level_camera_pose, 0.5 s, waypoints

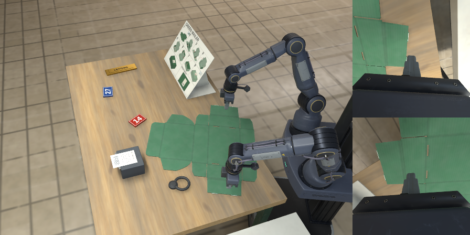R 304 1247 1302, 0 100 0, -8 0 -100, 0. L 264 1249 808, 0 100 0, -9 0 -100, 0. Base. Camera 1350, 2 72 70, 100 -3 0
R576812575500600500492500400000 L566812452500600500491500400000 B500500500

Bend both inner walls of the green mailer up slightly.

R578819594500600502491502400000 L564826452500600497491497401001
